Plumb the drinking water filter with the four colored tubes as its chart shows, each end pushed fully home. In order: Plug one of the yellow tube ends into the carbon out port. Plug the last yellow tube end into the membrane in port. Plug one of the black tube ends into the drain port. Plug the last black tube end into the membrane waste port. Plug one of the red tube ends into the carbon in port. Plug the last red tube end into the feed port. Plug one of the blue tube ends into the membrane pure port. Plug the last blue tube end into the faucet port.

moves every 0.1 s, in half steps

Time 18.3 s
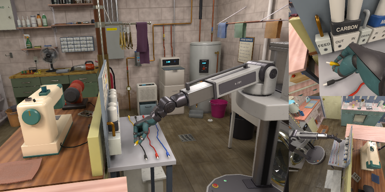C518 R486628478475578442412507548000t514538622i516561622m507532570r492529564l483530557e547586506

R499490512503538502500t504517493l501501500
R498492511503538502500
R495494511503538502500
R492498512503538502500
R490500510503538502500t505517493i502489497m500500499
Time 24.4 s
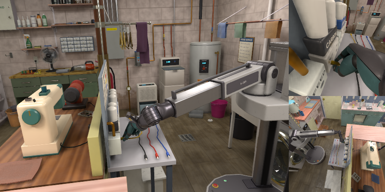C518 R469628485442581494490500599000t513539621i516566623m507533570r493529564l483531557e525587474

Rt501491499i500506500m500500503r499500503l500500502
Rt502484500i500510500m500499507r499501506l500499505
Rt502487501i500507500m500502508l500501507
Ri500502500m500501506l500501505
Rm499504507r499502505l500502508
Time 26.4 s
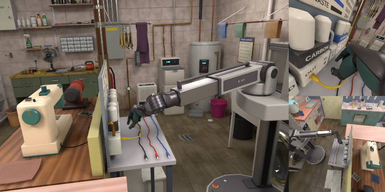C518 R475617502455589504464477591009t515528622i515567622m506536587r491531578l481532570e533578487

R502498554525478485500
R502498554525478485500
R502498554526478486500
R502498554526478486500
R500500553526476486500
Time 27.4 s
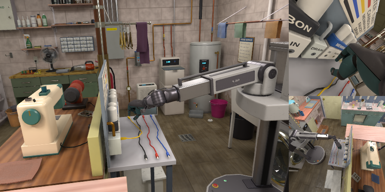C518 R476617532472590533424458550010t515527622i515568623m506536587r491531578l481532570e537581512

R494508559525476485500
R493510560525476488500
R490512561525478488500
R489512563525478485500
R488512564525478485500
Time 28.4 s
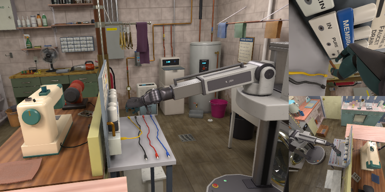C518 R470624566474574562404472494010t515527622i515568623m506536587r491531578l481532570e535588541

R485518565525476488500
R485520565526476486500
R487524566525478485500
R485530565525478485500
R487542559522480489500
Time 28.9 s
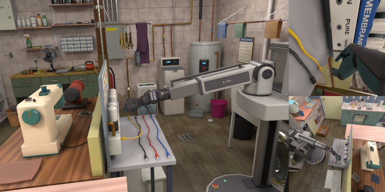C518 R466630584469562572406489469010t515527622i515568623m506536587r491531578l481532570e533593557

R490550551518482491500
R492542536513488492500
R496530524509492494500
R498514513
R499504504
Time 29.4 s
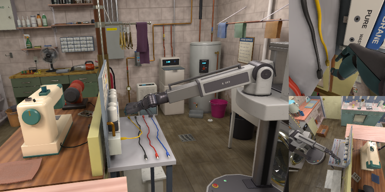C518 R465638591466557575408497461010t515527622i515568623m506536587r491531578l481532570e532601565

hold
hold
R497512498t500503500i500501500
R495526497i500498500
R497532498
R496528499
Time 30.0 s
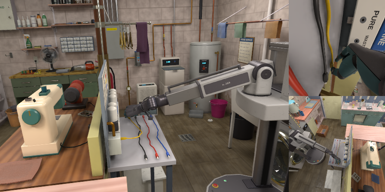C518 R464643590466557575408497461007t515530622i515567623m506536587r491531578l481532570e531605565

R492518497t500502499i500501500
R489510495t500506498i500496499m500499498r500500498l501500499
R491504496t501512496i501491498m500498496r500499496l502500497
Rt502516495i502485497m500498496r500499496l502499496
Rt503517493i503484495m500498496r500499496l502499496
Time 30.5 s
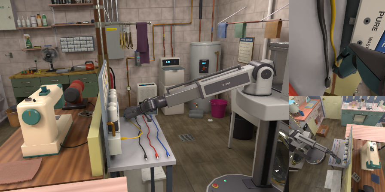C518 R463645590466557575408497461000t515537620i516562622m506535584r492531575l483531567e529608564

Rt501508497i501491498m500498496r500499496l502499496
Rt501503499i501496499l501500498
R497492501500498500500t500501500i500499500m500500501r500500501l500500501
R496486499500494500500t500492503i499504501m500503505r500501503l499501505
R495490497500494500500t501491503
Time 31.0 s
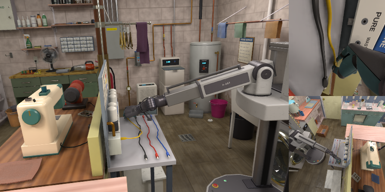C518 R462643589464557574409497458001t515534621i516564622m506535584r492530575l483531567e529606564

R493500495500494500500t501491502m500501503r500501503
R495510497t500497500m500501502l500501502
R497516501t499505500i500498500l500501503
R497512501t500508499i501495499
R500506500
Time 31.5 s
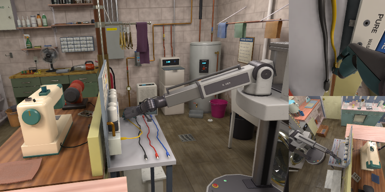C518 R461645589462557573410497456001t513533622i516563622m506536586r492531578l482532570e529608565

R500504500t502506500
Ri500502501
Rt502505500i499503501
Rt503500499i500502500
Ri500498499
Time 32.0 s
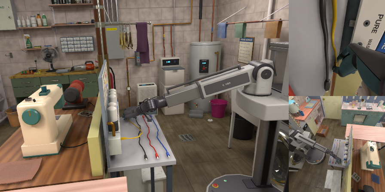C518 R462646589462557573410497456000t512536622i516564622m506536587r492531578l482532570e529608565

Ri500499500
Ri500502500
hold
Ri500499500
R499500502t502499500i500496499
R499488502
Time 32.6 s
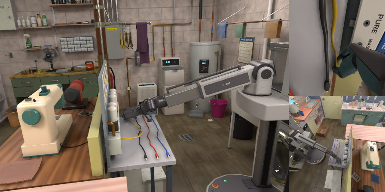C518 R461645589462557573410497456000t513535621i516563622m506536587r492531578l482532570e529608565

R501474498501496498500
R510460490499488497500t501499500i500502500
R516452480501480496500i500503501
R525458466500470493500i499504501
R531466458500464493500i499502500
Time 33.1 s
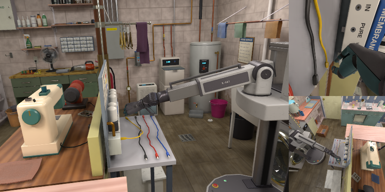C518 R465636584454558568417500444002t515534622i516565623m506536587r492531578l482532570e534598566

R532470454499462494500i500498500
R530472453499460494500
R527476453499460494500i500499500
R522480454499460494500t500499501i500498500
R517484451498458496500i501496499
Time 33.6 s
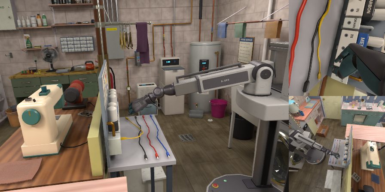C518 R472629571437561549441504419001t515533622i516563622m506536587r492531578l482532570e543590568

R512486450497458498500i501495499
R507490451497460498500
R502496451498460499500i499504501
R498502450497460501500
R495504451496458502500i499503501
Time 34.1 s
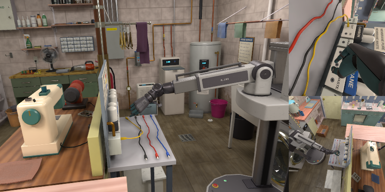C518 R473626556424561522474503403002t515532623i516562622m506536587r492531578l482532570e541588570

R492506451496458502500i500497499
R491506453496460499500i501496499
R485508454497464501500
R480508458497470501500i499504501
R478508465497478501500i499506501
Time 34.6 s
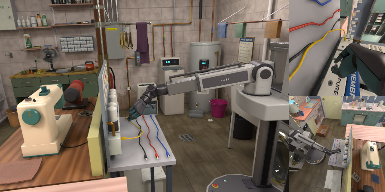C518 R471627543420560497505501400000t515533622i517559621m506536587r492531578l482532570e530590570

R478506475497486501500i499504501
R485504487500492500500i500501500
hold
R500500500500500500500i500499500
Ri500501500
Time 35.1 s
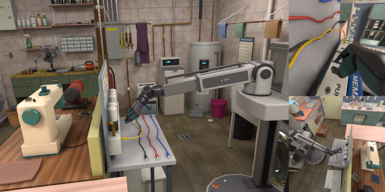C518 R467628538421560489514500401002t515533622i516564622m506536587r492531578l482532570e525591569

Ri500500501
Ri500497500
Ri500495499
Ri500495499
Ri500496499
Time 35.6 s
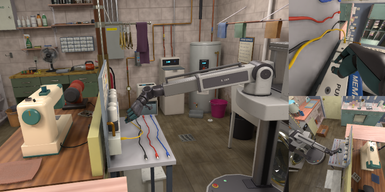C518 R467628538421560489514500401000t515532623i516559622m506536587r492531578l482532570e526591569

Ri500498500
hold
Ri500499500
Ri500497499
Ri501496499
hold
Ri500499500
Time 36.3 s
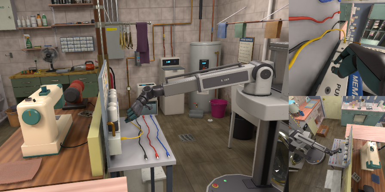C518 R467628538421560489514500401000t515533623i517554621m506536587r492531578l482532570e526591569

Ri500499500
Ri500498499
R499500502t501509498i501496499
R500500507500504500500t501505498i500501500
R503500514500510500500t500497499i498510502
R507500522499518502500t499490501i497516503
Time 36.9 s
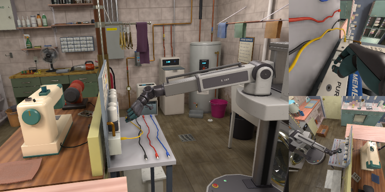C518 R467628540420560493509500400000t515535621i516558621m506536587r492531578l482532570e527591569

R510498531499524502500t499490501i498513502
R512498540500530500500
R513498545500534500500
R515498546501536503500
R513498548501538503500
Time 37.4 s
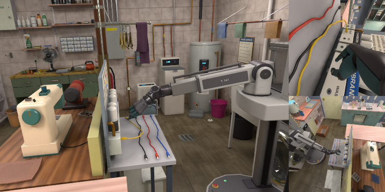C518 R471628552421559516480499402010t514527622i515568623m506536587r492531578l482532570e538591570

R509498550500538500500
R505500549500538500500
R499500550502538501500
R496498553501538503500
R490498554501538503500
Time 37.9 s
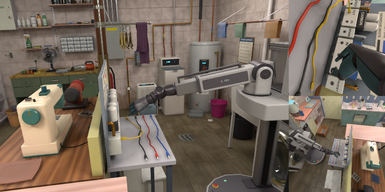C518 R472627567430558542448498415010t514527622i515568623m506536587r492531578l482532570e545591568

R486500553502538501500
R482500555500538500500
R479500556500538500500
R474506555502538501500
R471514553502536501500
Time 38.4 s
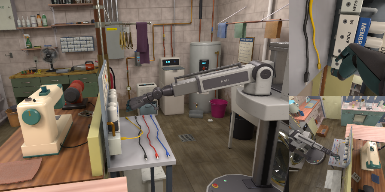C518 R468627580445558561425498434010t514527622i515568623m506536587r492531578l482532570e540591568

R470534545501530503500
R470552533501522503500
R476550520502516501500
R485536511501510498500
R492518504
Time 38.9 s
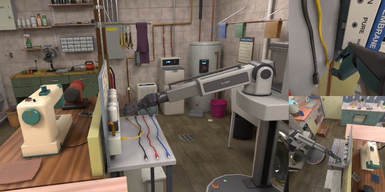C518 R462638588457557570414497450010t514527622i515568623m506536587r492531578l482532570e532601567

hold
R499500502
hold
R499502502t500502500i500497500
R499510502t501504499i501496499
R501518503t501509498i501491499m500499498r500499497l501500498
R501524503t501500500i500501500m500500501r499500500l500501500
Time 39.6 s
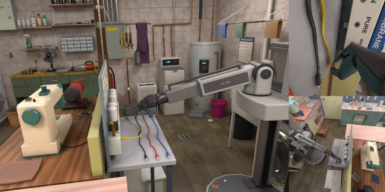C518 R462640589457557570414497450003t515531621i516563622m506536586r492531578l482532570e531603567

R500528500t500504499i500496500m500500499r500500499l501500500
R500526500t500497501i500503500m500501501r500500501l500500502
R500522500t499499501i500499500l500500501
R501514503t500501501i501497499m500500501
R501508503t501504501i500501500
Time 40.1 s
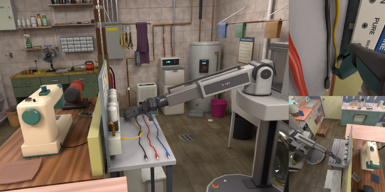C518 R462645588457557570414497450002t513532621i516562622m506537587r492531578l482532570e531608567

R499506502i500501500
Rt502505500i499503500
Rt503506500i500502501
Ri500503501
Rt503506498i500502500
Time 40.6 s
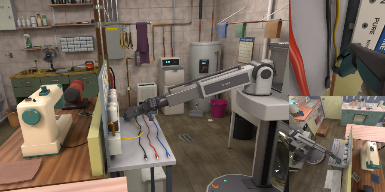C518 R463646589457557570414497450000t512536623i515564622m506536587r492531578l482532570e531608567

Rt505517493i502487497m500499496r500499497l501500498
Rt506527486i504475491m500498496r500499496l502499496
Rt506527485i505471489m500498496r500499496
Rt506526486i506470488m500498496r500499496l502499496
Rt506525487m500498496r500499496l501499496
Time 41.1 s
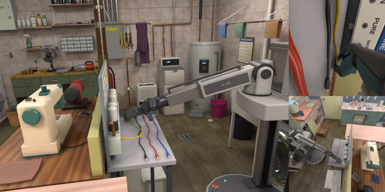C518 R462646588457557570414497450000t513541620i516563622m506536584r492530575l483531566e531608567

Ri505472489m500498496r500499496l501499496
Rm500498496r500499496l501500496
Ri505471489m500498496r500499496l501500497
R501504503m500499496r500499496l501500497
R501498503i505472489m501499496r500499496l500500498
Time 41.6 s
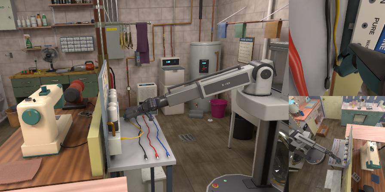C518 R462645588457557570414496450000t512541620i516563622m506535581r492528569l484530560e531608567

R501490503i505471488m501499496r500500496
R499478502t506522489i504473490m500499496l500501499
R500470500t505515494i502483495m500499496r500500497l500501498
R500472500t505510497i501489497m500499496r500500497
R500480500m500499496
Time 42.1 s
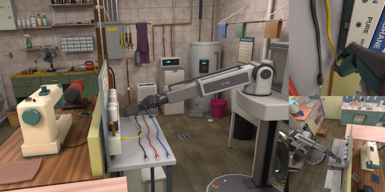C518 R463640589457557570414497450000t512540621i516563622m507534575r492528565l483531556e532603568

R499490502m500499496
Rm500499496r499501498
hold
hold
R503498495500496500500
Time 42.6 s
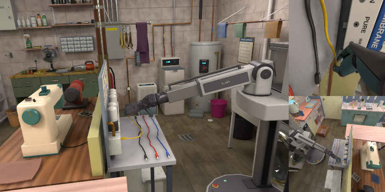C518 R463639589457557570414497449000t513539622i516562622m507533570r492529563l483531556e532602568

R508494488500490500500
R512488482500484500500
R517484475499478497500
R521480469499472497500
R524478465500470500500t504514494i502486496r500500499l501500501
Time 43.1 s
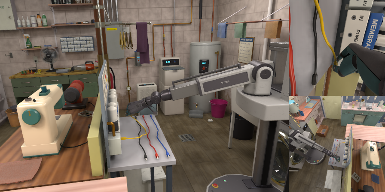C518 R467635582445557561425498434000t513539622i516562622m507533570r492529563l483531556e537598569

R525476464500466500500t505518493i503483495
R524476461499464497500t505521490i503480493
R522476457498464499500t505523489i504476492
R519478455500462500500t506526487i505473490
R514482454500462500500t507527485i506471488
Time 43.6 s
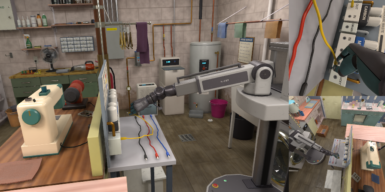C518 R472628570429557541449499414000t512540621i516561622m507533570r492529564l483531556e545592571

R510488454499462497500i505471488
R507492451499462497500
R504496452499462497500i505472488
R501498450499462497500
R494502448499462497500
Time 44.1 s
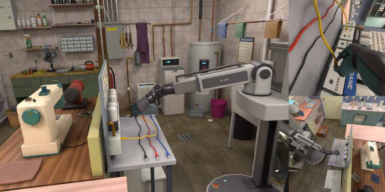C518 R473627556420558516481500402000t510541621i517561622m507533570r492529564l483531556e542590572

R493504447499462497500
R492504448499464497500
R486504449498466499500t511526487
R480506455498472499500
R477506463499480497500t511525487
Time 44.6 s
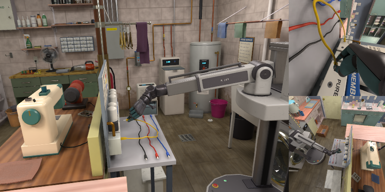C518 R470628541420559492510500400000t511540621i517561622m507533570r492529564l483531556e531591571

R476504474501488498500t510518492i502481493
R483502486500494500500t509510497i500490497m500499499
hold
Rt505511496
hold
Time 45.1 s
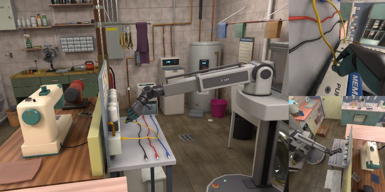C518 R467628539420560489514500401000t516538622i516562622m507532569r492529564l483531556e526591569

hold
hold
hold
R494502501501496496500t501512495
R488502499501494491500
R486500500
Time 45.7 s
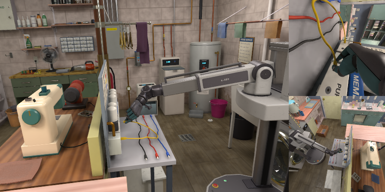C518 R466629539423562488516500401000t515538622i516562622m507532569r492529564l483531556e523591570

R485500497
R485500497
R486500500
R486500500
R483500500t501515494i502485495
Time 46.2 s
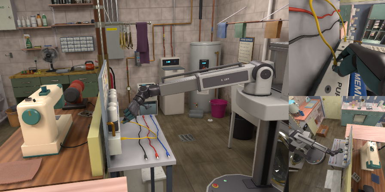C518 R463629538423563487516500401000t515539622i516562622m507532569r492529564l483531556e519591569

R483502500t502518492i503481494
R482502502t502521491i504478493
R482502502t502524489i504475491
R480504501t503526487i504472488
R482504502i502469486
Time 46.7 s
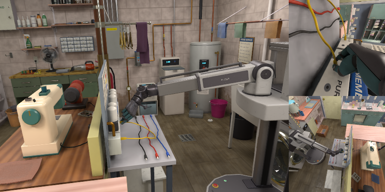C518 R460628538423563487517500401000t515541621i519562623m507532569r492529564l483531556e516591570

R480504501
Rt505528484i503472488
R484504499
R489504498
R497502498
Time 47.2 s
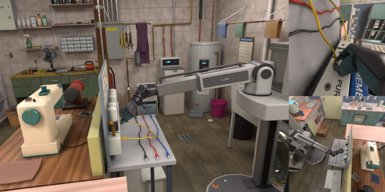C518 R460629538423563487517500401000t515542620i516564622m507532569r492529564l483531556e516591570

R504500498
R507500497
hold
hold
R501500498t505521489i504478493r500500499
R500502500t501508497i501492498r500500499
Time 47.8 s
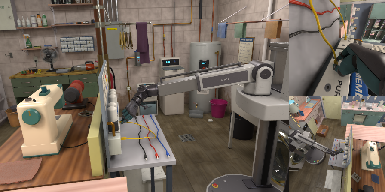C518 R460629538423563488516500401000t514542620i516563622m507532569r492529564l483531556e517591569

Rt500499500i500501500r499500500l500500499
Rr499500500l500500499
R498500499r500500499l500500501
R500498500t501500500i500501500r501500500l500500501
R504488501t501498499i500503500
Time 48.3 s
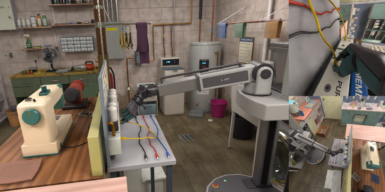C518 R461628538423563487516500401000t514538621i516566622m507532569r492529564l483531556e517591569

R511476502
R522458500498502496500
R531446494496506492500t500496500i500501500m500500504r499500503l500500502
R530460481490512486500t500492502i499502501m500501506r499499505l500500508
R523480470485518480500t500491502i499502501m500503512r499501509l500500510
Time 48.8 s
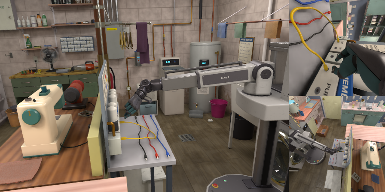C518 R467619536426566488512496401001t514534621i515569623m507532573r492528567l482531558e523582567

R518492464482522476500m500503508r500501506l500501510
R516494462482522473500m500501504r500501504
R518496464482522473500i500499500m500501503r500501503
R518496464481520475500i500498500r500501503l500501502
R519494462482520476500m499501503l500501502
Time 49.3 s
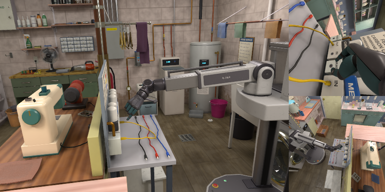C518 R472618526441580489489479403009t514528622i515569623m507535582r492530576l482532568e527579559

R518494464482522476500t501499500m499501505r499501502l500501502
R518494464482522476500
R516496465482520476500
R516498462482520473500m500501501l500500501
R517498461482522473500
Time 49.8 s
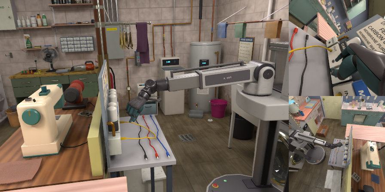C518 R478617514461591485461469413010t515527622i515568623m506536587r491531578l482533570e530578550

R516498462484522474500
R516500462482522476500
R514502461482522476500
R514502461481522475500
R514502461482520476500
